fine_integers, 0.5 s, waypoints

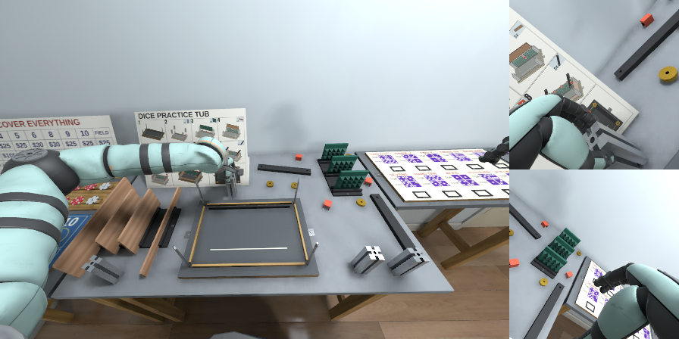R 427 -332 321, -1 0 -100, 100 0 -1, 81, tips 13 -10 103, 18 89 104, 3 90 105. L 571 201 90, 0 0 -100, -100 -9 0, 22, tips 13 -22 104, 19 -57 105, 5 -57 105. Base. Camera 169 17 517, 72 17 -67, 20 -98 -3
42732,-33196,32119,-22215,-22175,94,8060,1272,-1042,10328,1782,8904,10426,341,8967,10526,57127,20115,9031,-23227,21121,-23,2246,1292,-2150,10428,1929,-5655,10530,536,-5658,10504,0,0,0

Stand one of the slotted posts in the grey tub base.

42724,-33214,32122,-22217,-22177,92,8060,1258,-1031,10331,1784,8896,10429,337,8961,10529,55685,21438,21874,-23457,20851,-43,807,1479,-3895,9865,1817,-4620,10245,450,-4765,10202,1,1,0
